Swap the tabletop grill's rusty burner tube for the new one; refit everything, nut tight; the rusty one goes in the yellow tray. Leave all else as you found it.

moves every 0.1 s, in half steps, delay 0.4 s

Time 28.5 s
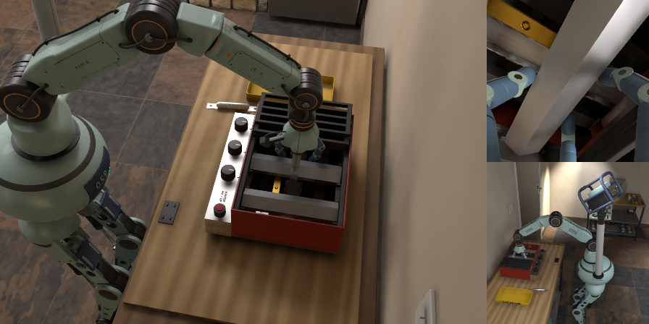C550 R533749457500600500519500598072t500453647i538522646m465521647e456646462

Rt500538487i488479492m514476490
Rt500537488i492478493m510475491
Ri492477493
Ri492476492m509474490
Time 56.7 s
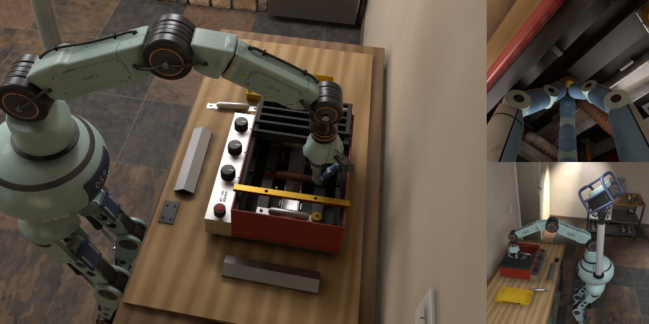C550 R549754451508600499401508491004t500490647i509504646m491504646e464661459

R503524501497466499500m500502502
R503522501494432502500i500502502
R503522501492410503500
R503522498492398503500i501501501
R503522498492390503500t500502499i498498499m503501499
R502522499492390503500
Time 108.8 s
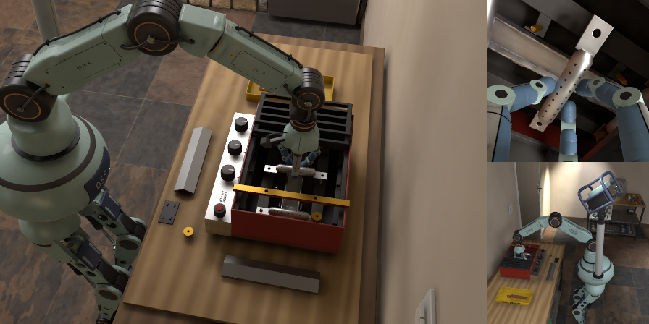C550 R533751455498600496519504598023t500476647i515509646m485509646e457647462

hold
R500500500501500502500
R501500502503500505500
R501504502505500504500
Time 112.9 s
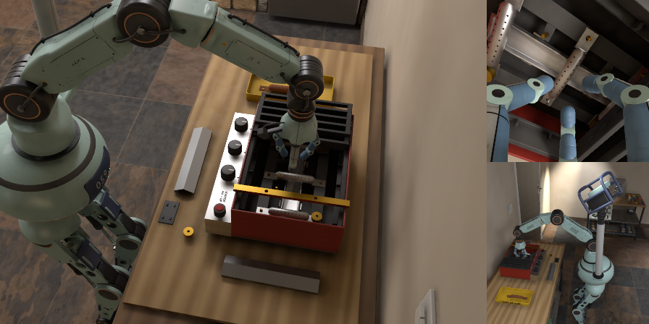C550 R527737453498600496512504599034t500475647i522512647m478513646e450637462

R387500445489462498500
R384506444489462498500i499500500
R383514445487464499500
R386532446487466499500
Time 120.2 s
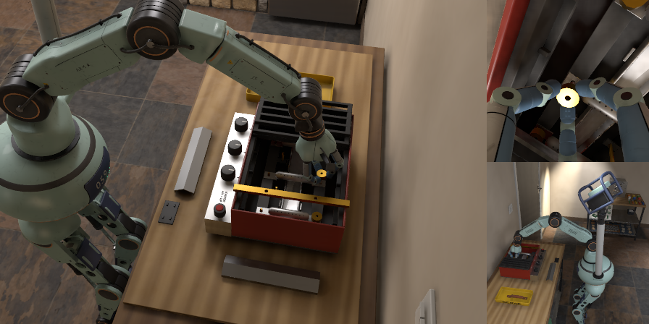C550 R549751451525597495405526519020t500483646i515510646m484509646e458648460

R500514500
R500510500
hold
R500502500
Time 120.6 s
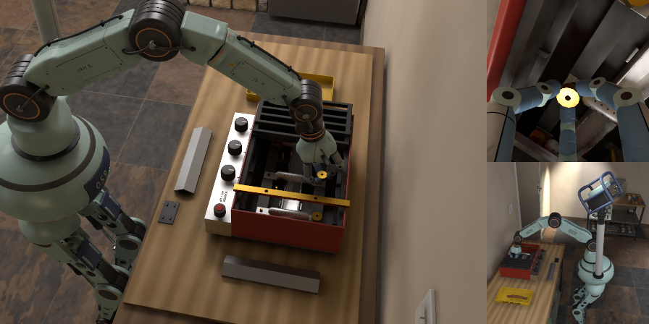C550 R549754451525597495405526519020t500483646i516509646m484509646e459650460

hold
hold
hold
R500500500t500504499i494498498m506496497
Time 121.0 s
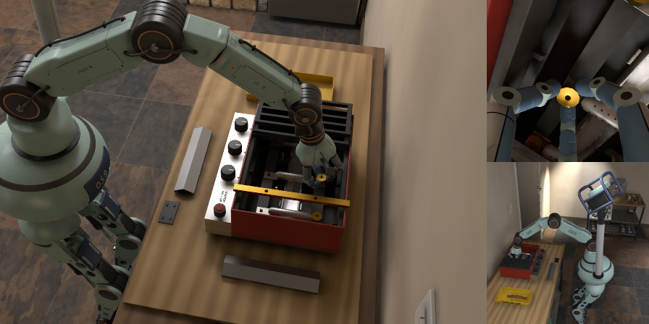C550 R549756451525597495405526519020t500483646i516509646m484509646e459651460

R500502500t500502499i496498499m504497498
R500504500t500501499i499499499m502499499
Rt500499500i501500500m499501500
R500496500t500498500i502501500m498501500
R500484500
R500464500
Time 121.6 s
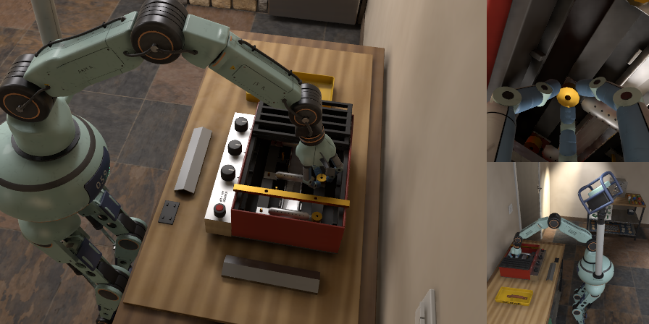C550 R549756451525597495405526519021t500482646i516510646m484509646e459651460

R500450500t500499500
R500446500t500499500
R500452500501502502500t500505500i495497500m504498500
R500468500503506505500t500510500i491495500m509495500
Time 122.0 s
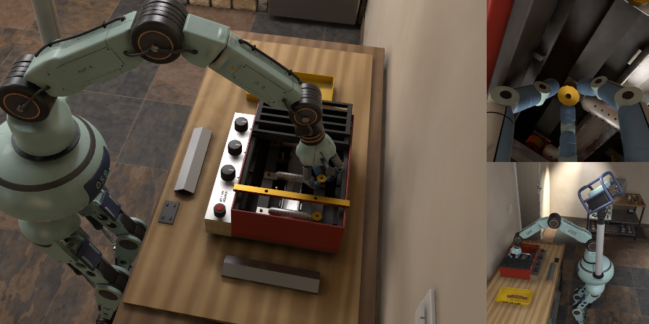C550 R549754451525597495405526519025t500480646i518510646m482511646e458649460

R500486500505512508500t500508500i493496500m507496500
R502496499506518513500t500502499i497498498m503499499
R502498499507522517500t500502500i497498500m503498500
R502500499508522516500t500502499i497498499m502499499
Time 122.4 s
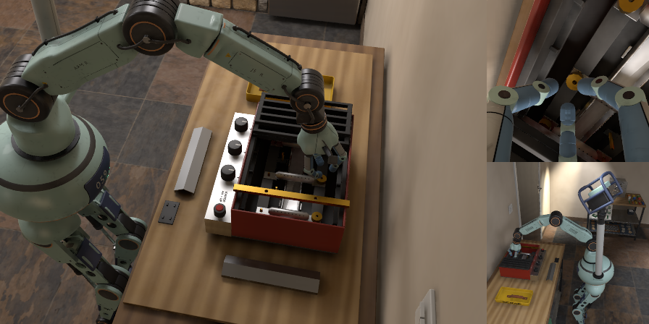C550 R549743451524597496405525520021t500482646i516509647m483510646e456646460

R500504500506518513500t500502500
R500512500503512508500t500501501i499500501m502499501
R500520500501506504500t500501500i499499500m501499500
R500524500
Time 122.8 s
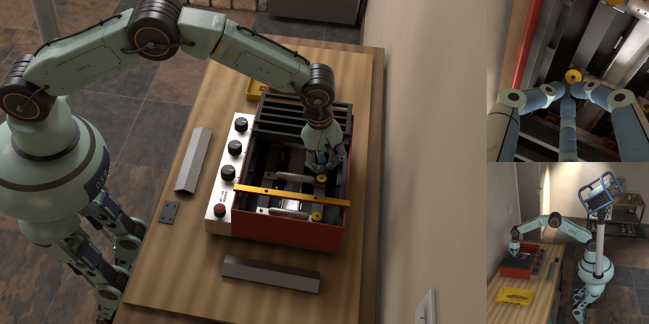C550 R549742451516599497407516532010t500487646i511506646m489507646e458650460

R500520500t500501500i501500500m501500500
R500512500t500500501i501501501m500500501
hold
hold
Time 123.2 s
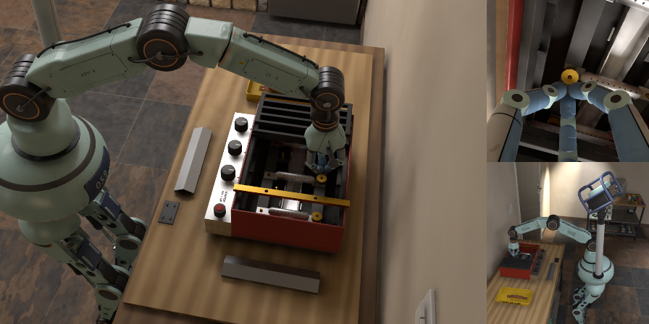C550 R549745451508600499409508542004t500490646i508505646m491505646e462656459

hold
R500504500500492500500
R500508500500484500500
R500518500498482501500
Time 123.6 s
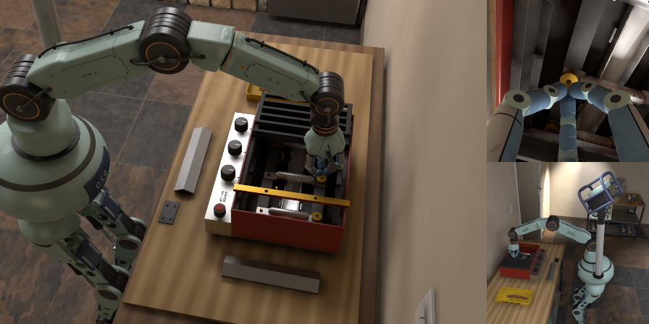C550 R549747451508600499409508541005t500490647i509505647m491505647e462657459

R500526500497482499500
R500530500499488498500
R500528500
R500522500
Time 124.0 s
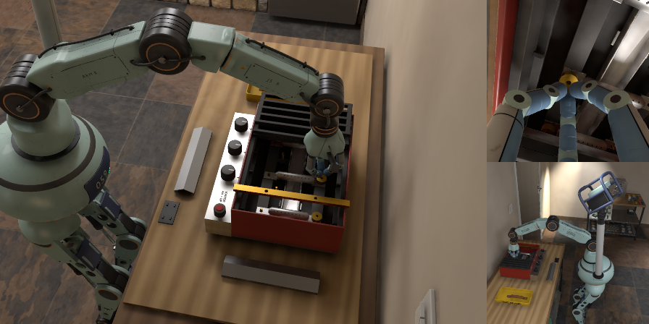C550 R549749451508600499406508533005t500490647i509506647m491505647e463658459

R501524502
R503524501
R503524501
Rm500502501
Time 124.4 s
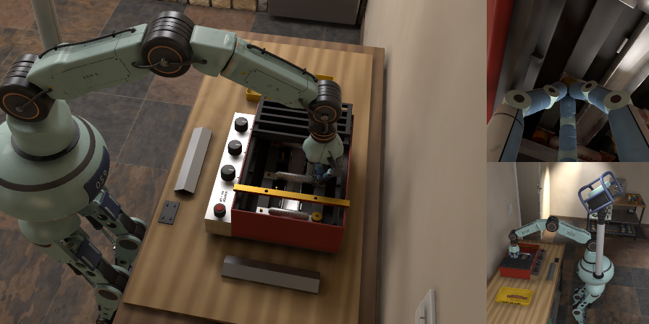C550 R549753451509600499404509528004t500490647i509505646m491505646e463659459

hold
R503524501501506502500
R503524501503534501500
R503524501506566501500i500502502m500503502
R503524501507588500500
R503524501509602499500
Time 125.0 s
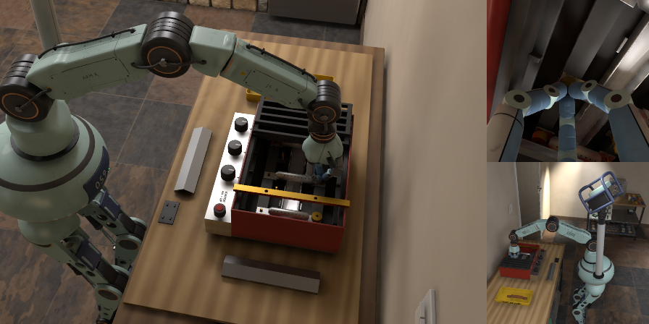C550 R549753451509600499405509529004t500490647i509504646m491504646e463659459

R503524501511610498500
R503524501509610499500t500499500i500503503
R503524501509608499500
R503524501510608501500t500498500m498501502
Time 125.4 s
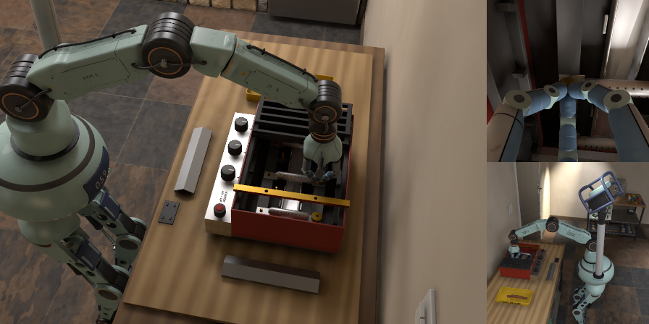C550 R549753451509600499431507572004t500490647i509504646m492505646e464660459

R503524501512612500500i503504503m497501502
R502524499509610499500
R502524499509610499500i504505503
R502524499512610500500t500498501m496501501
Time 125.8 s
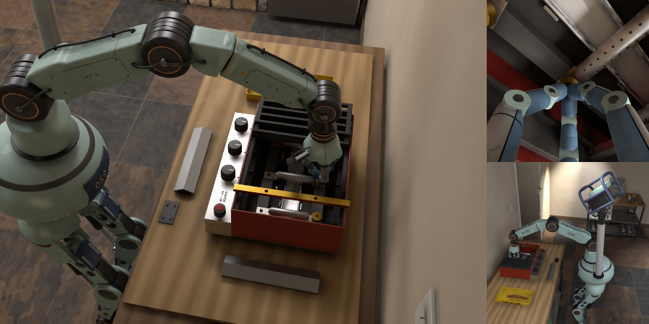C550 R549753451509600499515500599002t500491646i507504646m493506647e463660459

R502524499512610500500t500498502i505505504
R502524499509610499500m496500501
R502524499509608499500i506506504
R502524499509610499500m496499501
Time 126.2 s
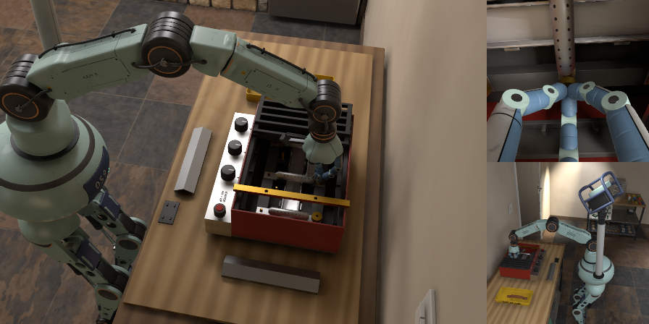C550 R549753451509600499582493557002t500490645i507504646m493506647e463659459

R503524498510610501500t500496502
R503524498510608501500t500496503i507506503
R502524499509612499500
R502524499509610499500t500495503m495498502
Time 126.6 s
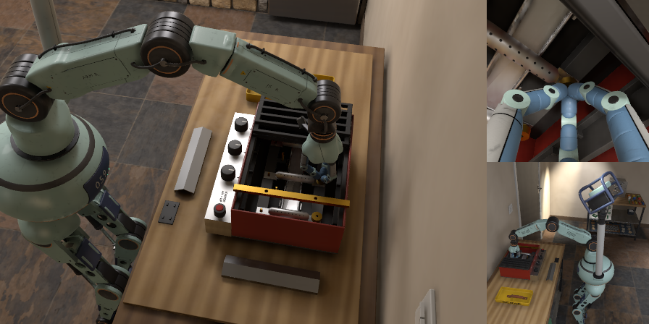C550 R549753451509600499599491488002t500491645i507504646m492506647e463659459

R502524499509610499500t500495503
R502524499509612499500t500494503
R502524499509612499500
R502524499509610499500
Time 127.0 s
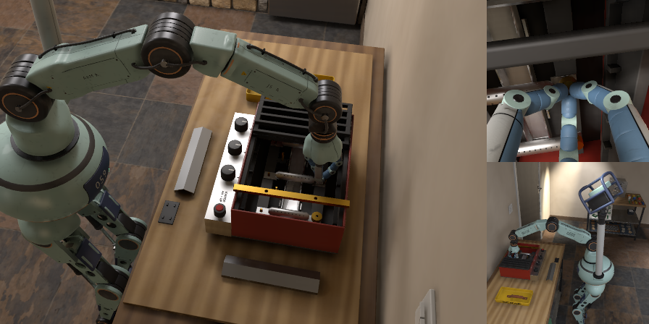C550 R549753451509600499551495414004t500491646i510507647m492506646e464660459

R502524499509610499500t500495503i503503502m494498503
R502524499509610499500t500495503i503502502
R500524500509610499500t500495503
R502524499509608499500
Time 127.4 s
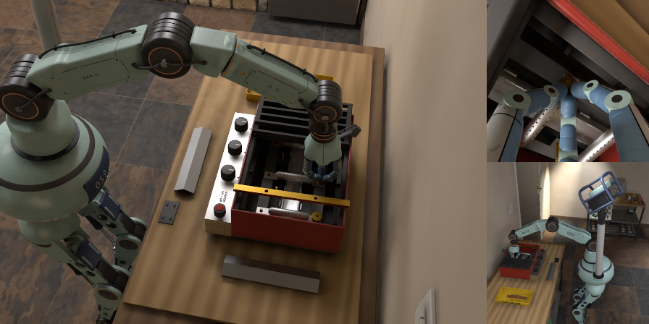C550 R549753451509600499482501402005t500490646i510507647m492505646e464660459

R503524501510598501500m494500503
R503524501507580500500m494501503
R503524501504550499500t500500499i503503502
R501524502501518502500t500503498
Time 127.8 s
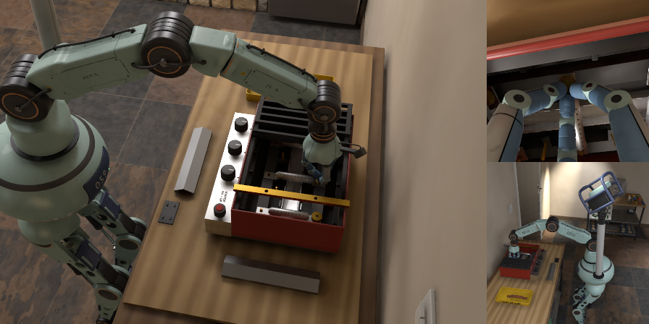C550 R549753451509600499411508454005t500489648i509506647m491504646e463659459

R501524502501504502500t500504498i504502503m494503503
hold
R501522502t500499499i507503503m491505503
R501514502m491506503
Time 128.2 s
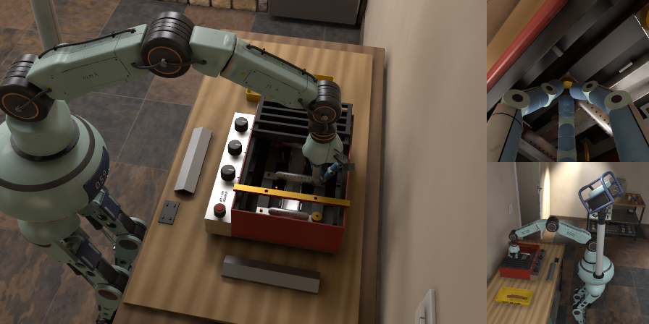C550 R549753451509600499401509491006t500487648i509506646m491503646e463659459

R501504502501496502500i508504503m491507504
R501498502498472501500t500499500i508504503m491507504
R500496500496442501500i508503502m492506503
R498496501493416500500i499499499
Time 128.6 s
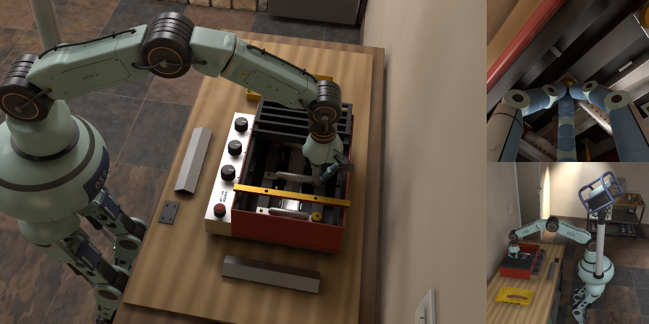C550 R549753451509600499401509491005t500488647i509506646m491503646e463659459

R500498500491398501500t500501500i495497498m504499499
R500500500491392501500t500504498i491495496m511494495
R500502500491390501500
R500500500489392502500t500501500i497498500m505497499
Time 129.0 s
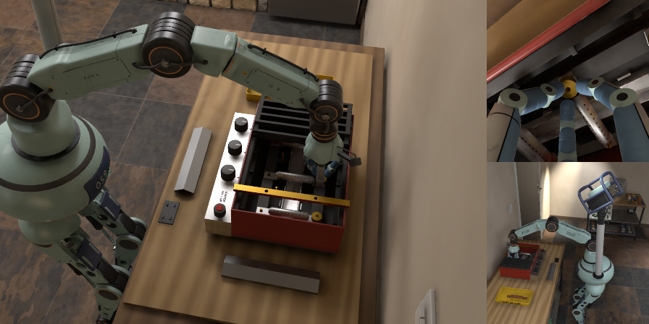C550 R549753451508600499408507461019t500487647i517509649m482509649e463659459

R500500500489390502500t500501500i498499499m503499499
R500502500492392503500m502499499
R499502498492390503500t500501500i499500499m501499499
R499502498491388501500i498499499m502499499
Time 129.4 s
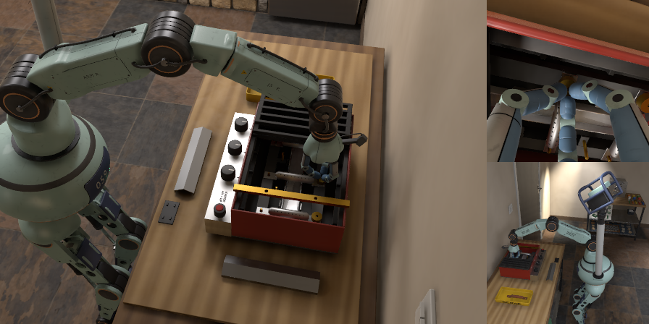C550 R549752451509600499475501403003t500490645i509505645m492505645e463659459

R500500500491390501500t500501500
R500500500489392502500t500498501i503502502m498501502
R500502500489390502500t500502500i499500500m501499500
R498502501491390501500t500502499m502499499
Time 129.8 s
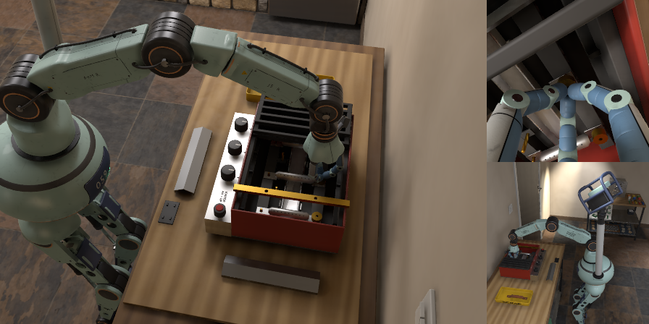C550 R549752451508600499545496411002t500491646i508504645m493504645e463659459

R498500501491390501500t500499501i500500501m499501501
R500500500489388502500t500498501
R500502500489390502500
R500502500491392504500
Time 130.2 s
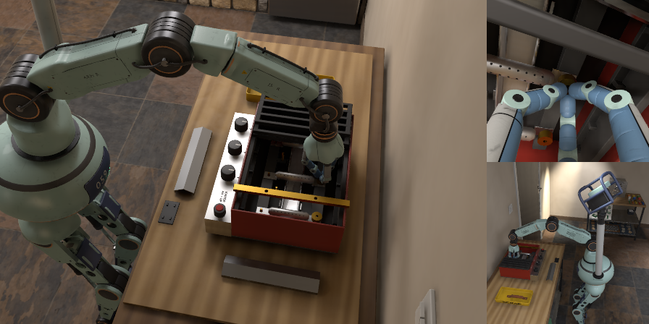C550 R549752451509600499596491473002t500491646i508505645m492504646e463659459

R500500500492390503500
R500500500491390501500
R500500500491388501500
R500500500489390502500
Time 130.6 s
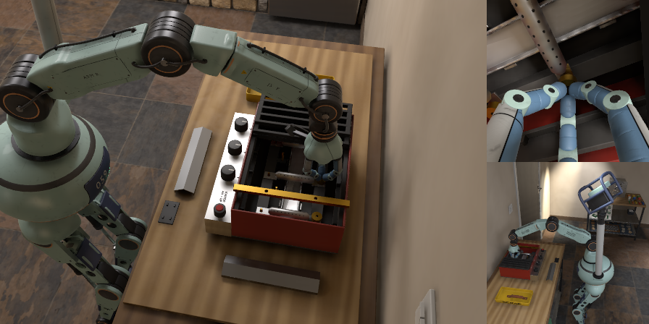C550 R549752451509600499584493553004t500490647i509505647m491505647e463659459

R500502500489392502500
R500500500491390501500
R500500500491388501500
R500500500491390501500
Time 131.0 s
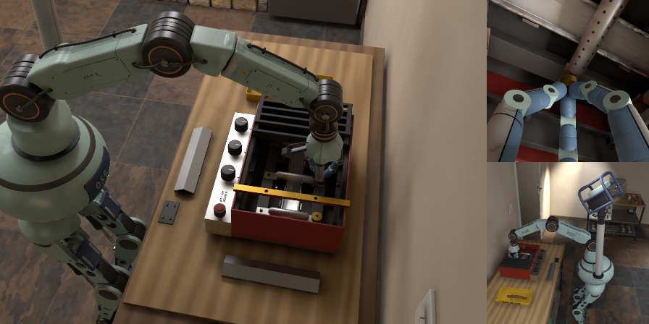C550 R549752451508600499518499598004t500490647i509505647m491505647e463659459

R500502500491392501500
R500506500491408501500
R500510500494428502500
R498516501496460501500
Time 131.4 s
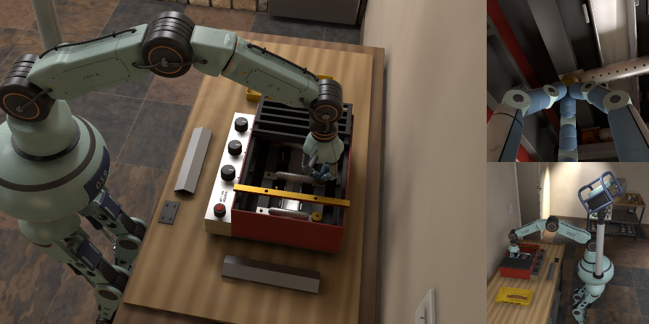C550 R549752451508600499432506573004t500490647i509505647m491505647e463659459

R500524500
R500526500500498500500i501500500m500501500
hold
Ri501501501
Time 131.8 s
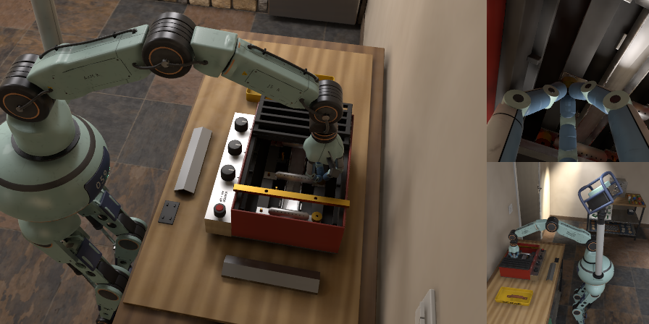C550 R549753451508600499405508530004t500490647i508505646m491505647e463659459

Ri501501502m500503502
R502524499501508502500
R502524499503534501500
R502524499506566501500i501502503
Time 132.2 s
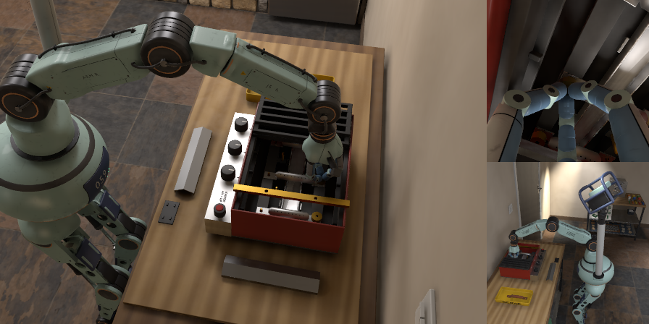C550 R549754451509600499404509527004t500490647i509504645m491504645e463659459

R502524499507590500500m500503503
R502526499509606499500
R503526501509610499500i502503503m500503502
R503526501510610501500i502504503m499503502
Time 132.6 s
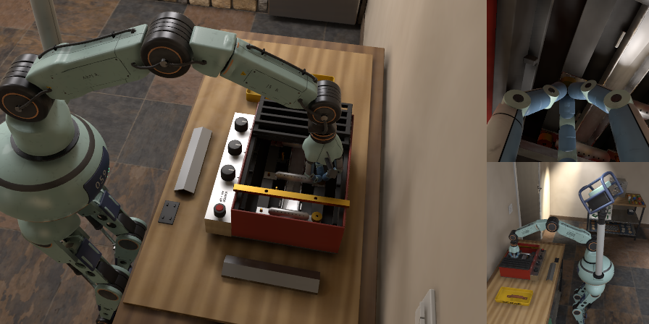C550 R549754451509600499410509542003t500490647i509504645m491504646e463659459

R503526501510610501500m498503502
R502526499510610501500i503505503m497502502
R501526502509612499500
R501526502509612499500m496501502
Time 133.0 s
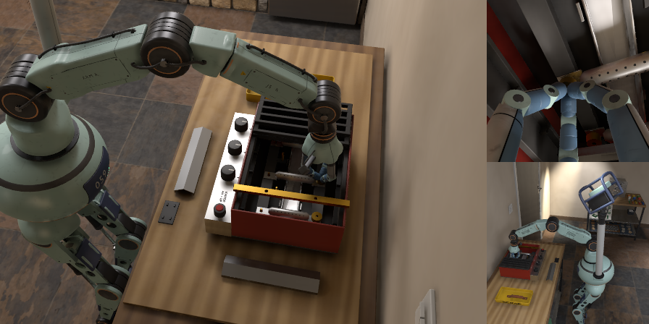C550 R549753451509600499465504593002t500490647i508503646m493505646e463659459

R503526501511610498500i504505504m496501502
R503526501512612500500t500498501i505505504m496500501
R503526501512612500500
R503526501511610498500
